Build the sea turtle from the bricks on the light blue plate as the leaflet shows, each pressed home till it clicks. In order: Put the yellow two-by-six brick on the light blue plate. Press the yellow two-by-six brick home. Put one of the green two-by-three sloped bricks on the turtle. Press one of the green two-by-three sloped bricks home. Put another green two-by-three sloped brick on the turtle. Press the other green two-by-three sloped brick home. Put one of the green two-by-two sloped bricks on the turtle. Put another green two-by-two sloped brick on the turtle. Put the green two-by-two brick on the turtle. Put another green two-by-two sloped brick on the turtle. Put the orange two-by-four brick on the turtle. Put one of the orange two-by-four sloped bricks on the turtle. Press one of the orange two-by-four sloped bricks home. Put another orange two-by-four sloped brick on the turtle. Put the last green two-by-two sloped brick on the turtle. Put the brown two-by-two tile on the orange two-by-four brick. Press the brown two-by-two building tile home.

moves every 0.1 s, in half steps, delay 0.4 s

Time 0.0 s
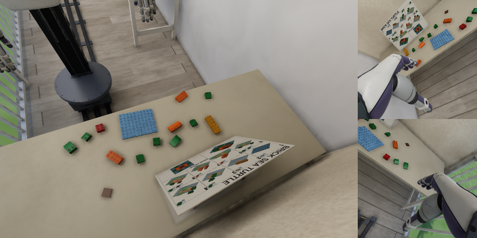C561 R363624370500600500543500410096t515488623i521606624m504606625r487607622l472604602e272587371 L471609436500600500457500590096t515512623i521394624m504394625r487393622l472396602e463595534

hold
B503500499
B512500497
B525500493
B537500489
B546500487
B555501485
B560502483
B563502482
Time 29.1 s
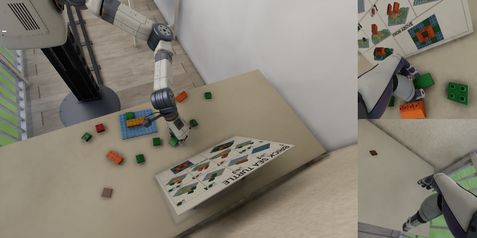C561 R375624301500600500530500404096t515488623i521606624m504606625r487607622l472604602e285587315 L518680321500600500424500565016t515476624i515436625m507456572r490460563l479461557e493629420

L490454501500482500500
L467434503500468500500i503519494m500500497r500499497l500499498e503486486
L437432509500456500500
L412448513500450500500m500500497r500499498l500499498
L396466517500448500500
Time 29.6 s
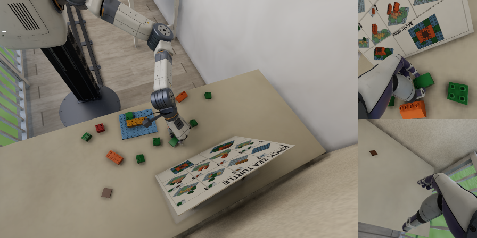C561 R375624301500600500530500404096t515488623i521606624m504606625r487607622l472604602e285587315 L518678321500600500422500563016t515476624i515435625m507456567r490460559l479461554e493628420

L389482518501446499500
L386490518503446500500m500499499r499498499l500499499
L395498513501452501500e479504435
L413506509501462501500e504450445
L433510510503468500500e519416453
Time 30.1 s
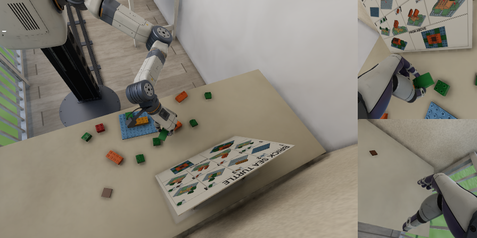C561 R375624301500600500529500404096t515488623i521606624m504606625r487607622l472604602e285587315 L499665324500600499404500529015t515476624i515435625m507456563r490459556l478459551e490631411

L441514513503468500500e512416451
L447528513501466501500e499440452
L451546509501466501500e488470454
L467550506501470501500e486488464
L483542502501478501500e488498475
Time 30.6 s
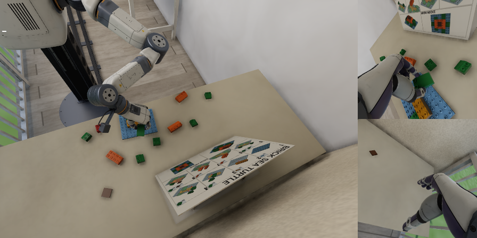C561 R375624301500600500529500404096t515488623i521606624m504606625r487607622l472604602e285587315 L477665327501600499400501494016t515476624i515435625m507455562r490457555l478458550e489621398

L496522501
L499508501
hold
L500500500
hold
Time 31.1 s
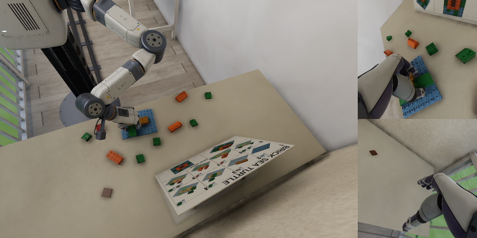C561 R375624301500600500530500404096t515488623i521606624m504606625r487607622l472604602e285587315 L468675328500600500404500471016t515476624i515435625m507455562r490457555l478458550e487618390

L500502503
L498506507e503494503
L497508508e504488502
L497508506e503490500
L499506501e501492499
L500508500
L500508500
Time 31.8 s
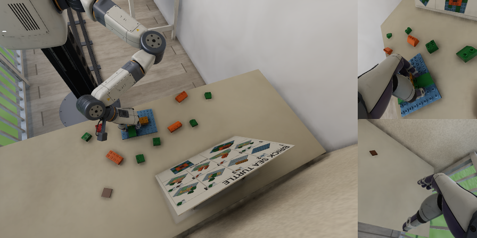C561 R375624301500600500530500404096t515488623i521606624m504606625r487607622l472604602e285587315 L468676329500600500404500471016t515476624i515435625m507455562r490457555l478458550e487617390

L500508500
L501510499
hold
hold
L500504500t502483496i503517495
